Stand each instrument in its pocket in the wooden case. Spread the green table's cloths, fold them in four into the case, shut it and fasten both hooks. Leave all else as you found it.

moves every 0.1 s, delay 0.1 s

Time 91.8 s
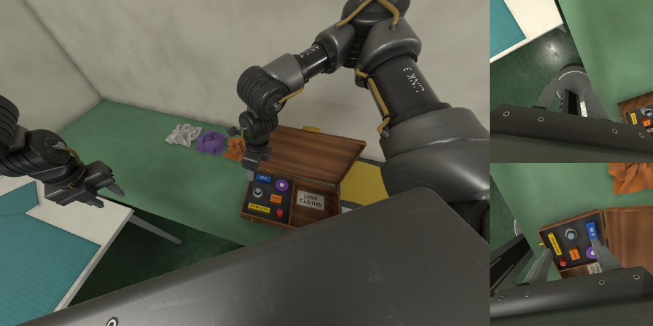C556 R504619328500600500535500594070e555525350 L400609297500600500582501557045e353518265

hold
hold
hold
hold
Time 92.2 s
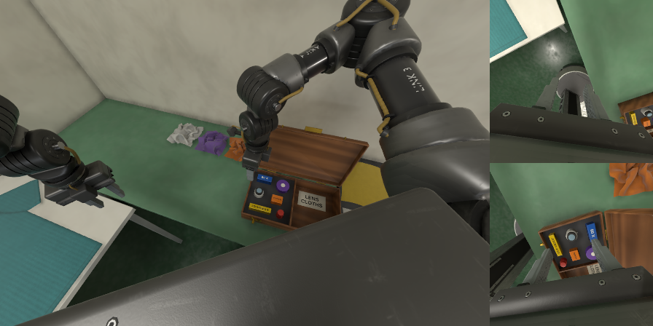C556 R504619327500600500535500594070e555525349 L400609297500600500582501557045e354518265

hold
hold
hold
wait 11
B498500500
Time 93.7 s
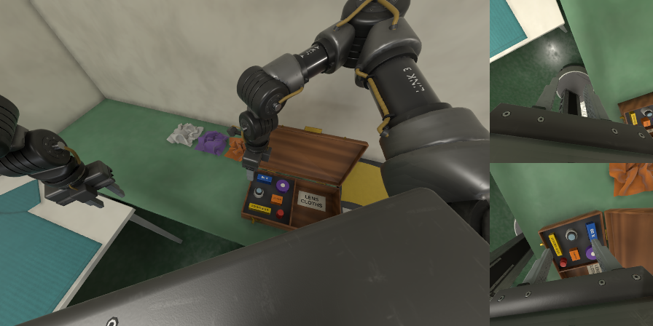C556 R504619327500600500535500594070e555525349 L400609297500600500582501557045e354518265

B488500500
B474500500
B465500501
B467500501
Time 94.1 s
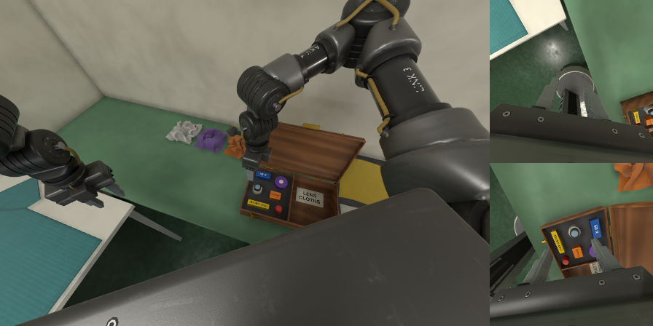C556 R504619327500600499535501594070e555525349 L400609296500600499582501557045e354517265

B478500501
B492500503
B500500510
B501500519
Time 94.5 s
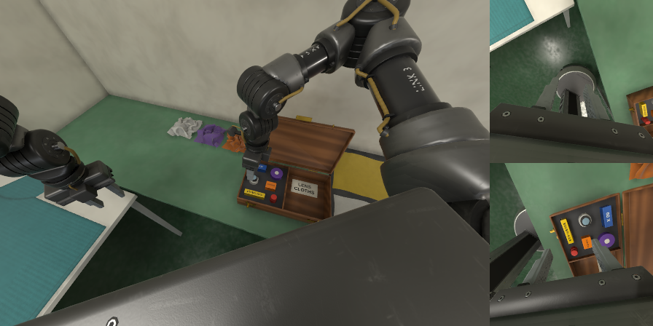C556 R504618328500600501535499594070e555526351 L400608297499600500582500557045e353518267

B500500529
R500497494 L500498493 B500500540
B500500549
B500500558
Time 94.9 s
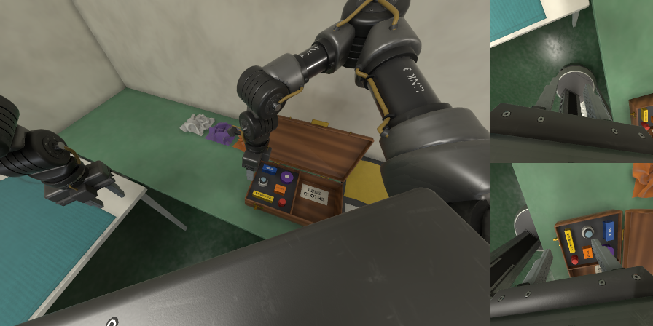C556 R504619328500600500535500594070e557526349 L400609297499600500582501557045e354518269

B500500564
R499501503 L499501502 B500500570
B500500574
B500500577
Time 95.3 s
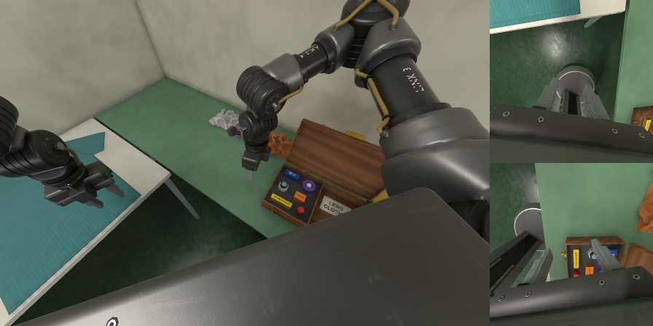C556 R504619327500600500535500594070e559525347 L400609296500600499582501557045e355518268

B500500580
B500500581
R500501501 B500500580
B500500576
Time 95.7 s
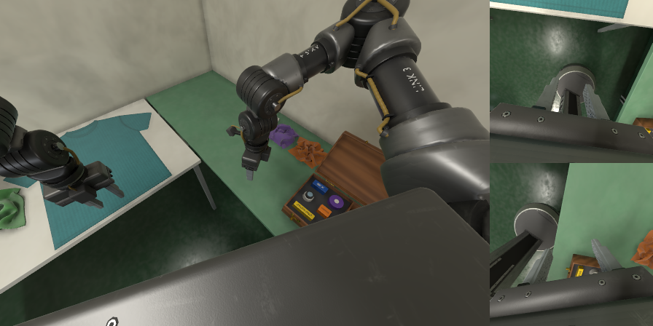C556 R504619328500600500535500594070e559525348 L400609296500600500582500557045e355518269

B500500572
B500500567
B500500561
B499500553
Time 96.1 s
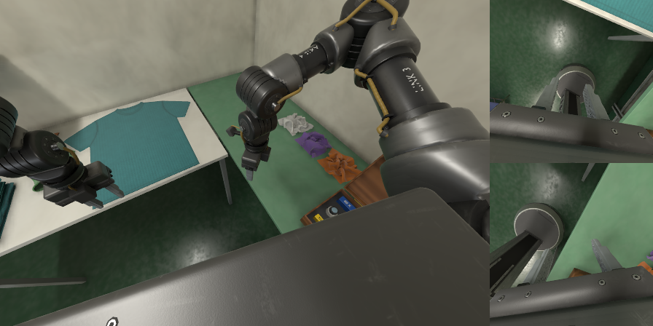C556 R504619328500600500535500594070e558526348 L400609296500600500582500557045e355518268

B499500544
R502500500 L502499500 B500500535
B500500525
L501500501 B500500515
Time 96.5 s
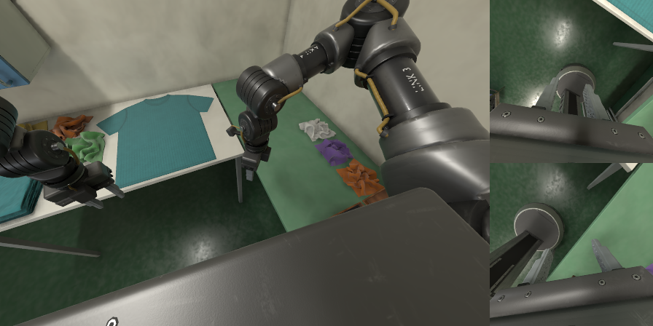C556 R504619328500600500535500594070e556526349 L400609296500600500582500557045e354518266

R502500500 L501500502 B501500506
B507500500
B516500499
B526500499
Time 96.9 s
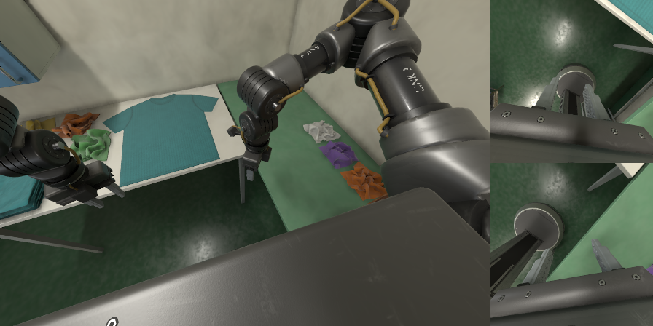C556 R504619328500600500535500594070e555526350 L400608297499600500582500557045e353518265

B535500499
B544500499
B552500499
B558500499
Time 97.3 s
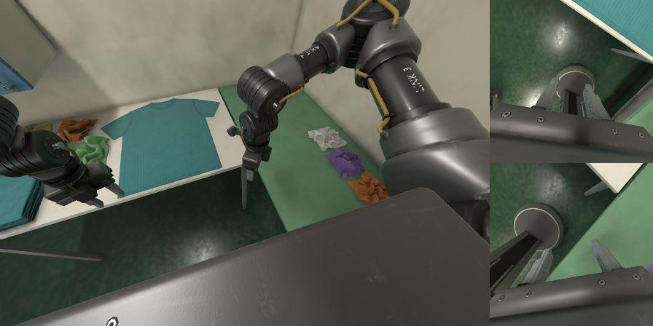C556 R504619328500600500535500594070e556526347 L400609297500600500582500557045e354518263

B561500499
B565500499
L500500500 B568500500
B569500500
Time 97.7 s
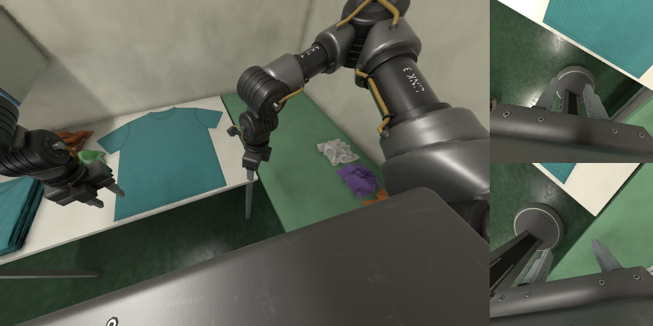C556 R504619328500600500535500594070e556526346 L400609297500600500582501557045e354518262

B568500500
B565500500
B560500500
B555500500
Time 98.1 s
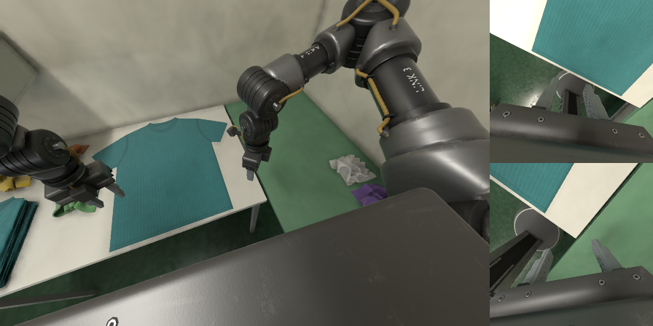C556 R504619327500600500535500594070e557525345 L400609296500600499582501557045e355518261

B548500500
B541500500
B532500500
B523500500
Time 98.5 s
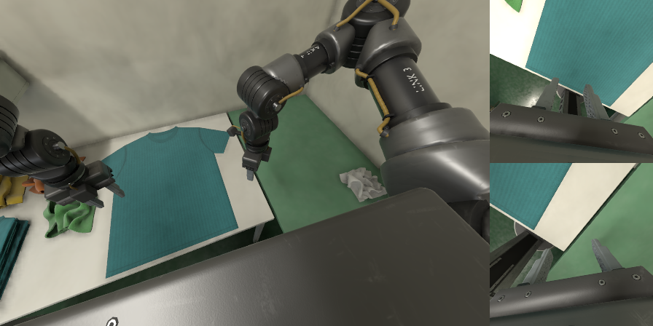C556 R504619327500600500535500594070e556525347 L400609296500600499582501557045e354518263

B513500500
B504500499
B500500494
B499500487
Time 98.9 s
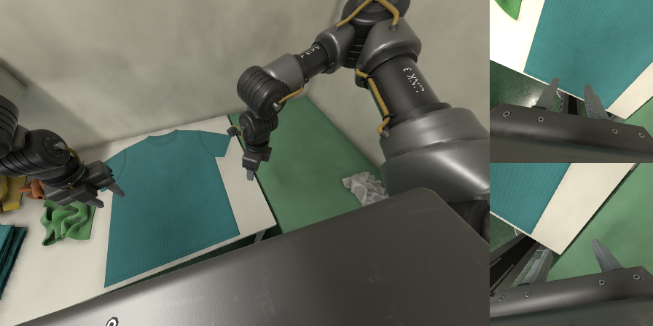C556 R504619327500600500535500594070e555525349 L400609296500600499582501557045e354518264

B499500480
B500500473
L501500502 B500500465
B500500459
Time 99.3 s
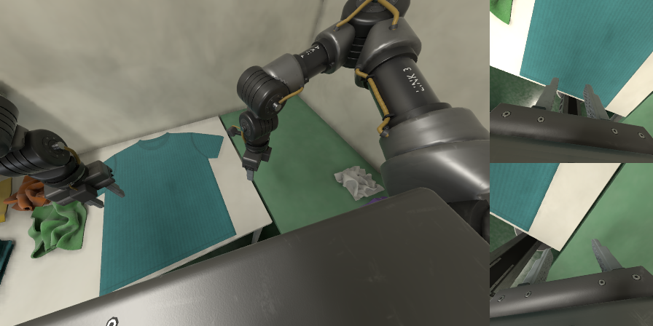C556 R504619327500600500535500594070e554526350 L400609297500600500582500557045e353518263

B500500453
R502499499 B500500447
L501500501 B500500441
L501500501 B500500435
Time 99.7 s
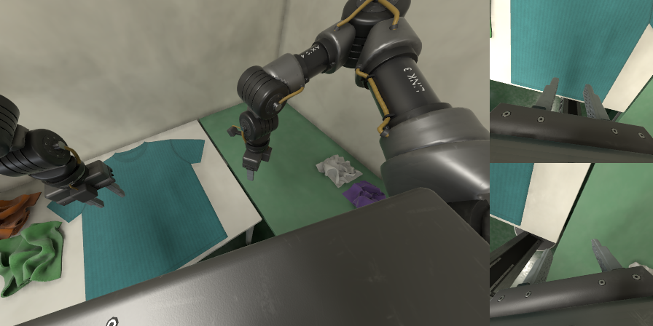C556 R504619328500600500535500594070e553525351 L400609297500600500582500557045e353518262

B500500431
B500500427
B500500424
R501500499 B500500421
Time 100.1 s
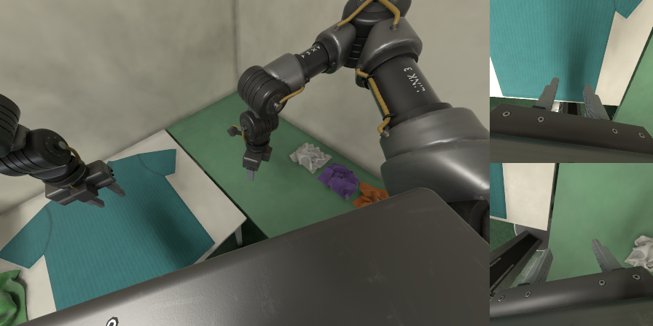C556 R504619327500600500535500594070e552525351 L400609297500600500582501557045e353518261

B500500420
B500500417
B500500416
L501500500 B500500416
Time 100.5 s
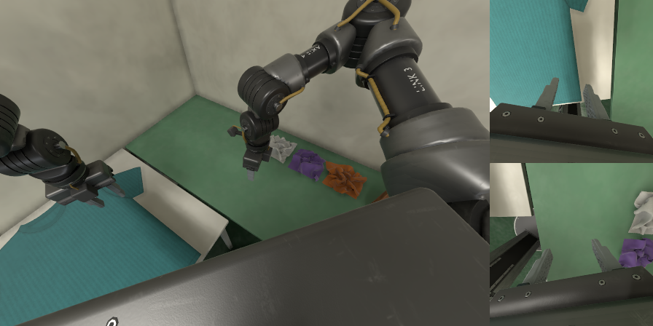C556 R505619327500600500535500594070e552526351 L400609297500600500582501557045e353518261

B500500415
B500500417
B500500417
B500500421
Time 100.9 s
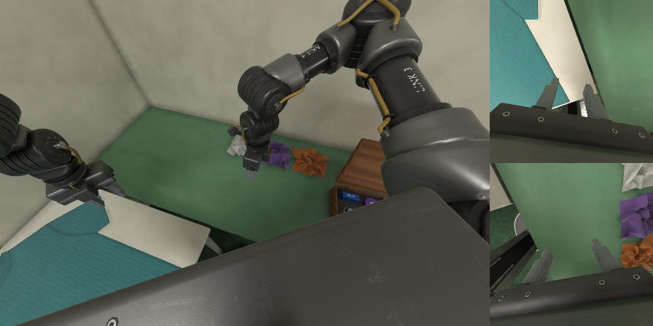C556 R505619327500600500535500594070e552526351 L400609297500600500582501557045e353518261

B500500423
B500500427
B500500430
B500500434
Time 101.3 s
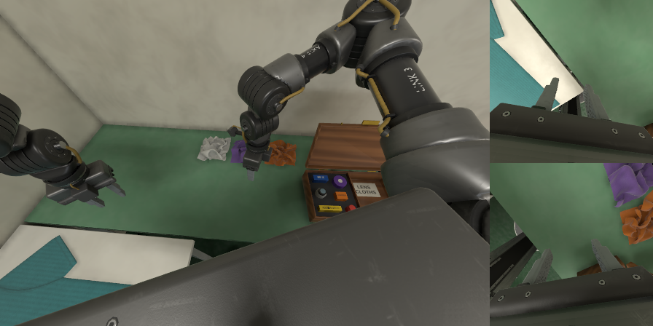C556 R505619327500600500535500594070e552526351 L400609297500600499582501557045e353518262

B500500439
B500500445
B500500451
R499500500 L499499499 B500500458
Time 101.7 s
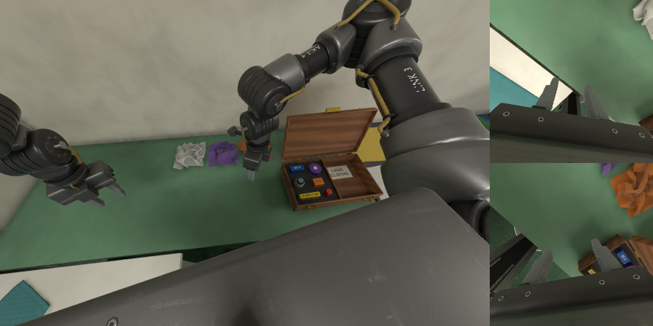C556 R505619327500600500535500594070e553526350 L400609297500600500582501557045e353518263

B500500464
L499500499 B500500470
B500500477
B500500485
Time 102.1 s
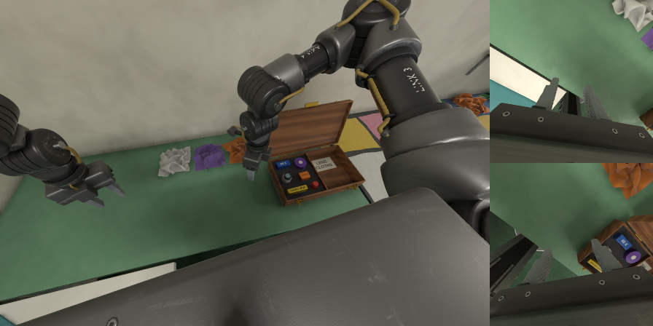C556 R504619328500600500535500594070e554526350 L400609297500600500582501557045e353518264

R499499499 L499500499 B500500492
hold
hold
R499500500
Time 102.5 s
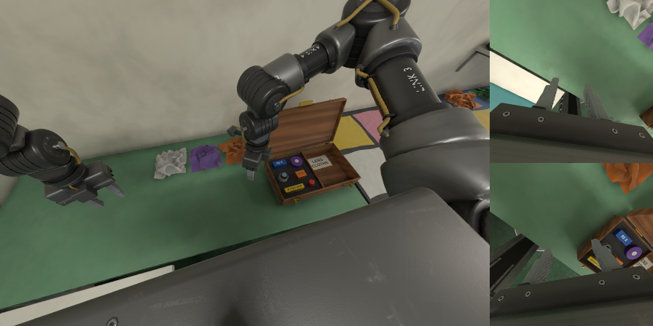C556 R504619327500600500535500594070e555525349 L400609297500600500582501557045e354518265

hold
hold
hold
hold
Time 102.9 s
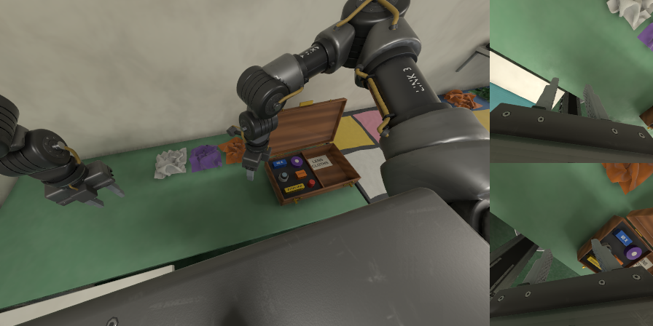C556 R504619327500600500535500594070e555525349 L400609297500600500582501557045e353518265

R499501501500503500470 L501502502500499500487
R498502502500506500500 L503504506500497500500
R498504503500508500500 L504506510500495500500
R497506505500511500500 L505508513500493500500
R496507506500515500500 L507511515500492500500
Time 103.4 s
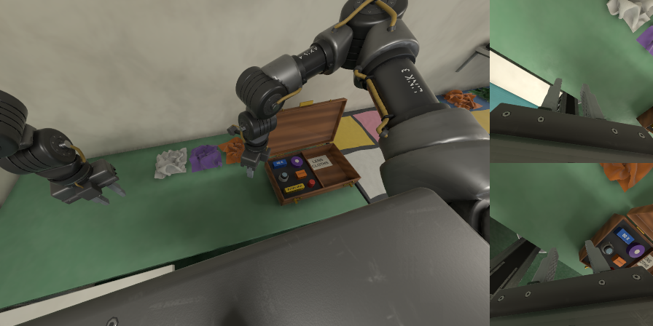C556 R503620328500600500542500591042e555526350 L401610299500600500580501560032e355519268

R496508506500517500500 L508512517500491500500
R496508507500517500500 L508512519500491500500
R496508507500517500500 L508513519501491500500
R495508507500518500500 L509513518501490500500
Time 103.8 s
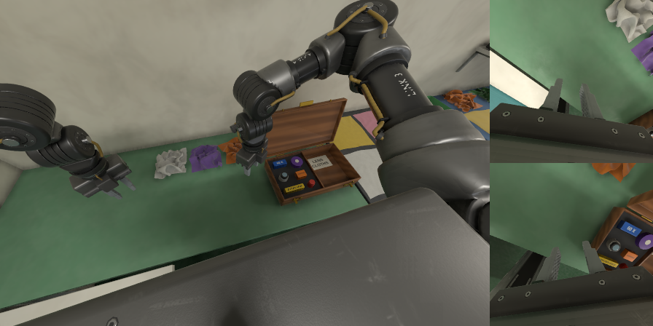C556 R502623331500600500562500579040e554530350 L404615306500600499572501570032e359522275

R495509506500518500500 L509512518500490500500
R495509507501518500500 L508512519500490500500
R495508507501517500500 L508513519501491500500
R495508506500517500500 L508513518501491500500
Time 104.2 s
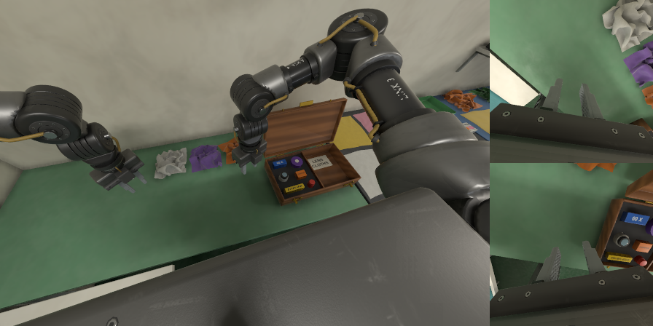C556 R500627334500600500580500560040e552534351 L408621314500600499561501580032e363526282

R495508506500518500500 L508512518500490500500
R495508506500518500500e495505500 L508513518500490500500
R495508507500517500500 L508513519500490500500
R496508507500517500500 L508513519501491500500
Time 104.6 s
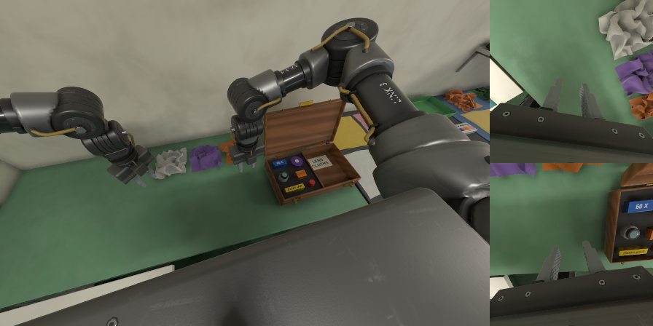C556 R497630337500600500593500537040e551537351 L411626322500600499549501587032e368531288

R496509506500518500500 L509512519501491500500e515507514
R495508507500518500500 L509513518500490500500
R495508507500518500500 L508512518500490500500
R495509507501518500500 L508513518501490500500
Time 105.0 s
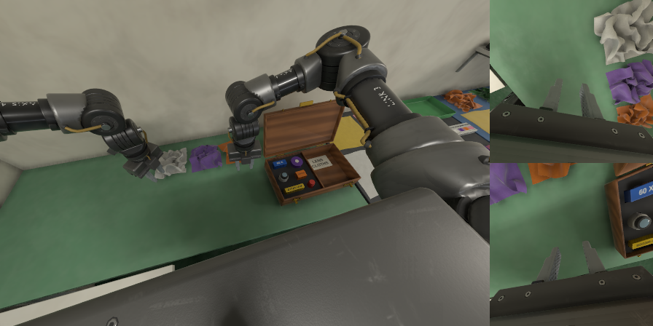C556 R495634340500600499599500512040e549540351 L415632330500600499536501593032e374535294

R495508507501517500500 L508512519501491500500
R495508506500517500500 L508513519500491500500
R495508506500517501500 L508512519500490500500
R495508507500518501500 L509513519501490500500
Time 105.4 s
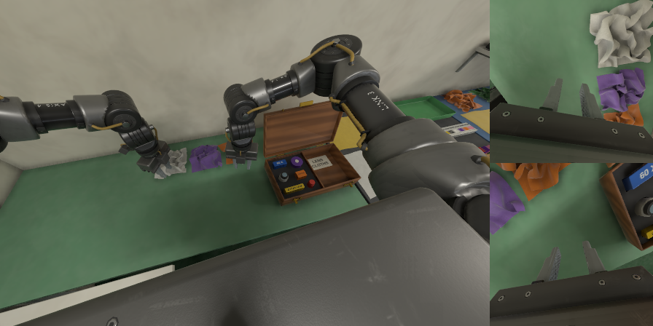C556 R493638342501600500599499486040e548544351 L418637338500600499523501597032e381540299

R496508507500518500500 L509513519501490500500
R495508506500518500500 L508513518500490500500
R495509506501518500500 L507512518500491500500
R495509507500517500500 L508512518501491500500
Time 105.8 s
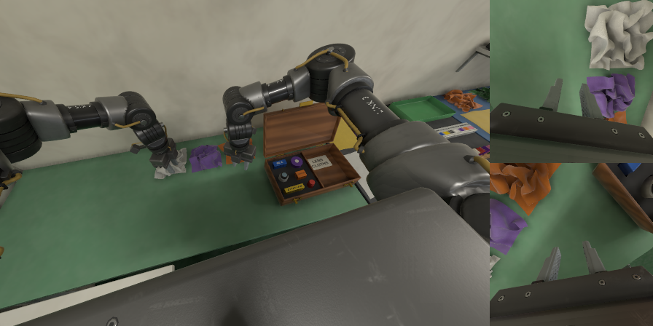C556 R491641345500600500592500460040e546548351 L422643346500600499508501600032e388546303

R495509508500517500500 L508513519501490501500
R494510508500518500500 L509514519500490501500
R493511508500518500500e492508498 L508515518500491500500
R492510509500518500500e492507498 L508517518501491500500
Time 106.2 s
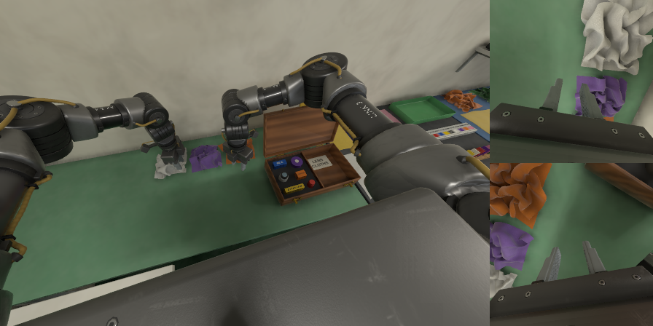C556 R489645349500600500579500438040e544552351 L425648354500600499494501600032e397551307

R492510509501517500500e493509498 L508519517501490500500
R493511509501517500500e493511498 L508521515500491500500
R493510510500517500500e491509498 L507521514501492500500
R493511509500518500500 L507525511501494500500
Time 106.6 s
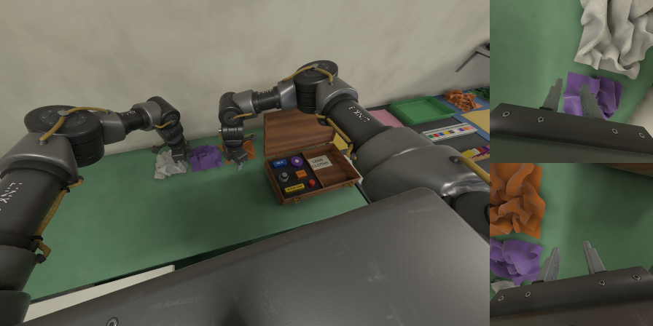C556 R486650352500600500560500420040e541556350 L429656361500600499480501598032e408559310

R493511508500518500500 L505526508500495500500
R493509508500515500500 L503523505500497500500
R494508507501513500500 L501520503
R496506505501510500500 L500515501
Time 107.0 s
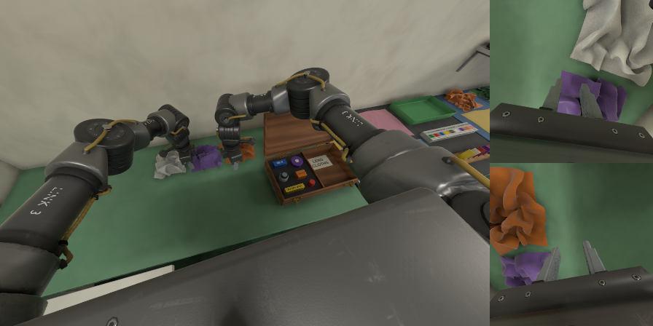C556 R483654356500600499538499408040e537560348 L431666364501600499473501596032e420568311

R497504503500507500500 L500511500
R499502502500504500500
L500502500
hold
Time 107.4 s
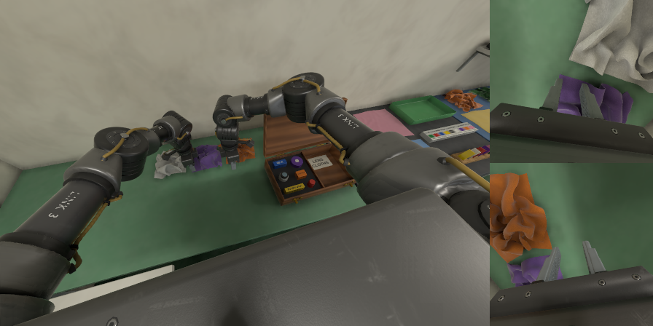C556 R481656358500600500528500404040e535562348 L431671365501600500473500596032e424573310

hold
hold
L500500500
L500504500500499501500
L501507500
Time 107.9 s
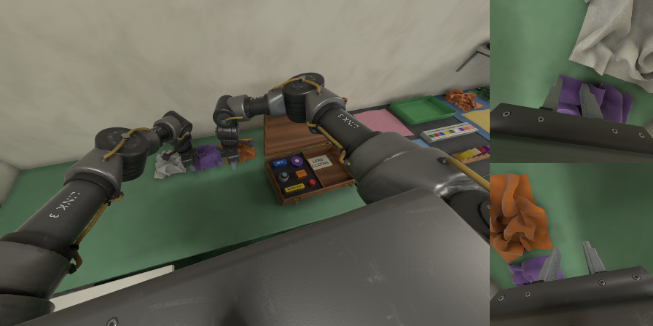C556 R482656358500600500528500404040e536562348 L431671365500600500473500596032e424573310

L501507500
L500505500
hold
L500504499
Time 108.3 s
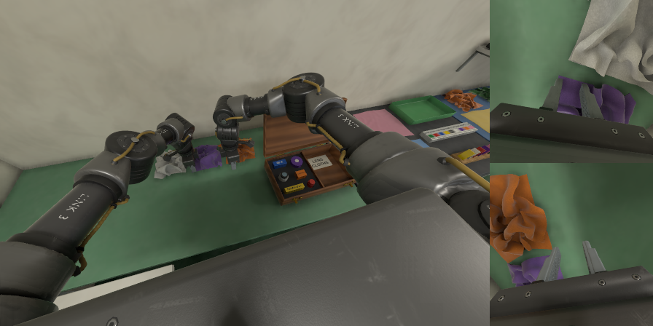C556 R481656358500600500528500404040e535562348 L431673365499600500472500596032e427575310

hold
hold
hold
L500504499500500500497
L500503499
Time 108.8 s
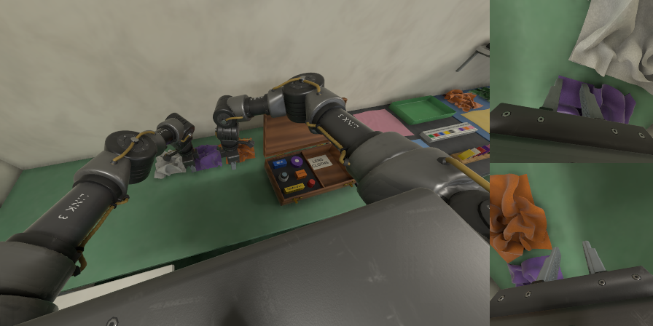C556 R482656358500600500528500404040e535562348 L431673365500600500472500596032e427575310

L500503500500500500497
hold
L500503499500500500497
hold
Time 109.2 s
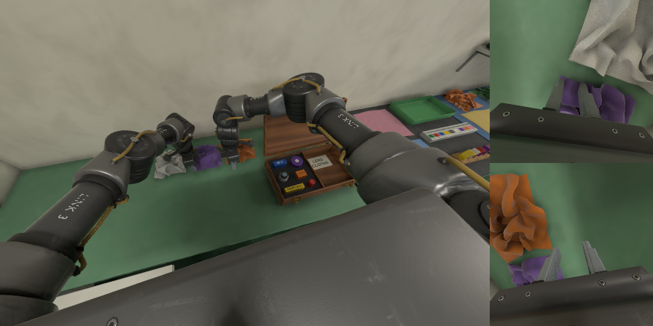C556 R482656358500600500528500404040e535562348 L431673365500600500472500596026e427575310

L500503499500500500497
hold
L500503500500500500497
hold
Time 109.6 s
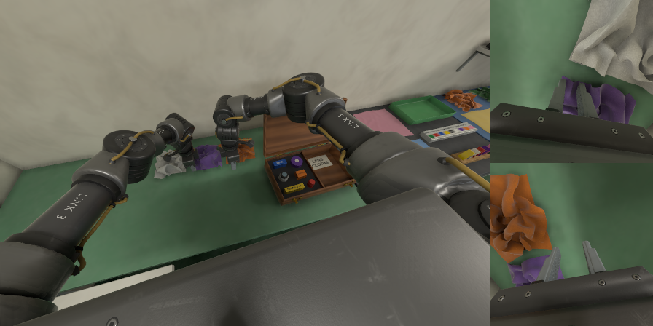C556 R482656358500600500528500404040e535562348 L431673365499600500472500596021e427575310

L500503499500500500497
hold
L500503499500500500497
hold
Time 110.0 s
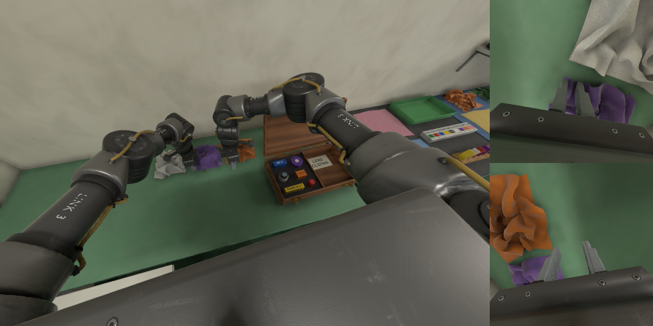C556 R482656358500600500528500404040e535562348 L431673365499600500472499596015e426575310

L500503500500500500497
hold
L500503500500500500497
hold
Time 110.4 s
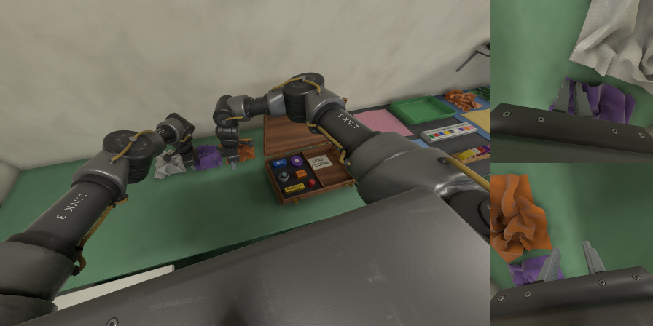C556 R482656358500600500528500404040e535562348 L431673365499600500472499596009e427575310

L500503499500500500497
hold
hold
L500503499499500500507
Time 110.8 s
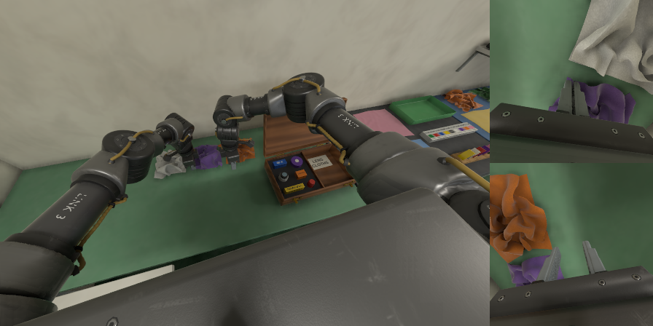C556 R482656358500600500528500404040e535562348 L431673365499600501472499596002e426575310

hold
L500503499500500500500
hold
hold
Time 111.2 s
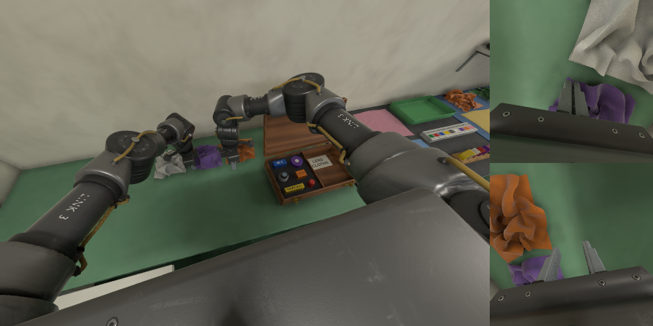C556 R482656358500600500528500404040e535562348 L431673365499600500472500596002e427575310

hold
hold
hold
hold
L500499496500500500490
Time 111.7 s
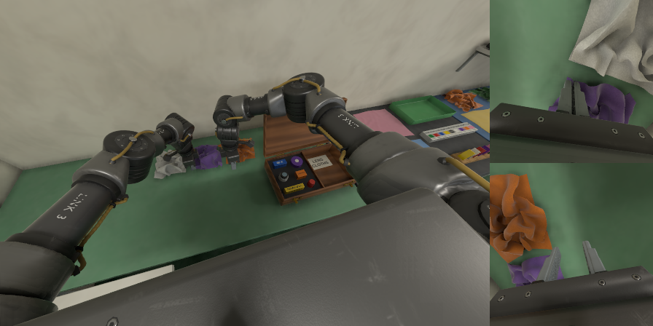C556 R482656358500600500528500404040e535562348 L431673365499600500472499596002e427575310

L500496492
L498492488499501499500
L497490485
L493492479
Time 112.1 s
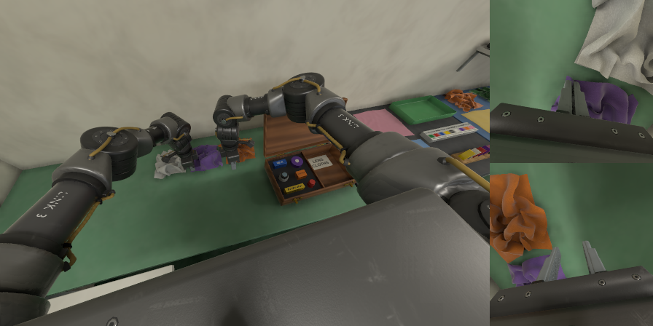C556 R482656358500600500528500404040e536562348 L431671361500600500472500596002e419572309

L490495475
L487497474
L486499474
L486500473
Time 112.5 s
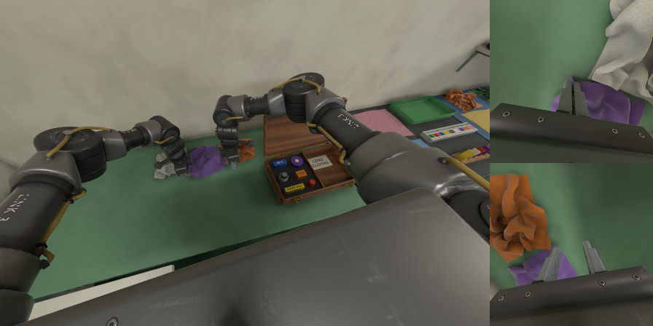C556 R482656358500600500528500404040e536562348 L426669351500600500472500596002e402568307

L487500474
L488500476
L490500480
L493500485
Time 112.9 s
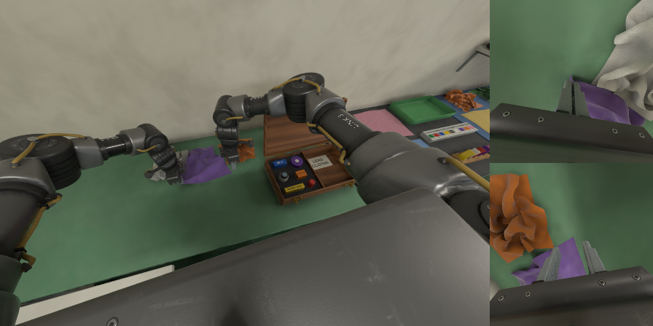C556 R482656358500600500528500404040e536562348 L421669341500600500472500596002e389568301

L495500489
R500500500 L497500494
hold
hold
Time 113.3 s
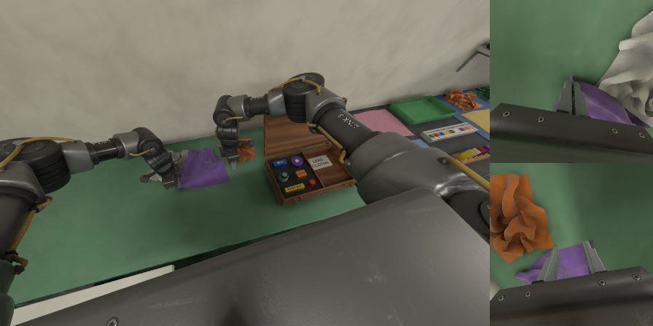C556 R482656358500600500528500404040e536562348 L419669337500600500472500596002e384568298

hold
R497504496500498501492
R492509492500496501500
R488515486500495500500
R485520483500494500500
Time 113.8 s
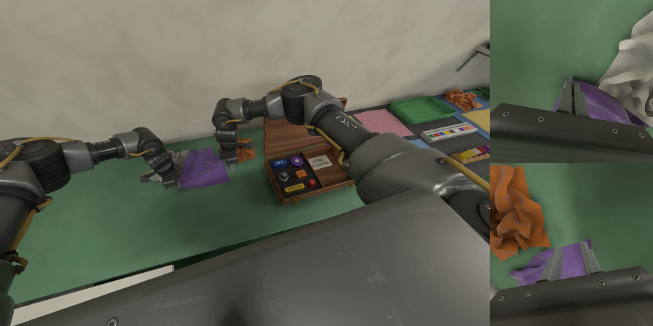C556 R479658356500600500531500405032e534563347 L419669337500600499472501596002e384568298

R485523484500494500500
R488525487500495500500
R493522493
R497518497501498500500
